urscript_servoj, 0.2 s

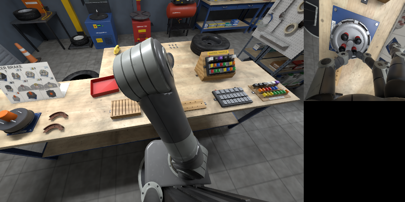R joints -62 29 -66 117 15 64 -59, 510 61 128, 0 0 -100, 93 36 0, 6, tips 0 -17 176, 30 102 173, 0 13 177, -30 106 172. Torso joints 747. Camera 12 153 745, 58 -2 -82, -4 -100 0
servoj([-1.0893, 0.5001, -1.1473, 2.0472, 0.2612, 1.1211, -1.0335])
rq_move(245)
set_thumb([0.000, -0.017, 0.176])
set_index([0.030, 0.102, 0.173])
set_middle([0.000, 0.013, 0.177])
set_ring([-0.030, 0.106, 0.172])
set_torso([0.747])

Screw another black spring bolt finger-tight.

servoj([-1.1578, 0.5990, -1.2658, 2.0465, 0.3551, 1.1913, -0.6992])
rq_move(255)
set_thumb([0.000, 0.002, 0.167])
set_index([0.030, 0.096, 0.176])
set_middle([0.000, -0.012, 0.164])
set_ring([-0.030, 0.108, 0.170])
